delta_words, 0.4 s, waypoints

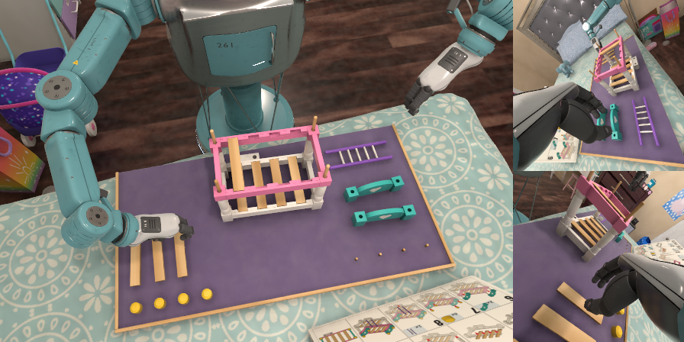R -225 782 226, 0 100 0, 98 0 20, 33, tips 15 22 124, 24 71 126, 7 71 125. L 334 613 469, 0 100 0, 76 0 65, 26, tips 16 -27 124, 24 -67 125, 6 -67 126. Base. Camera 876, -3 89 45, 100 3 0

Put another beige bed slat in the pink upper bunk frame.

R down 45 tipaway 0 open 1t500500500 L right 0 open 1t500500500i500500500m500500500
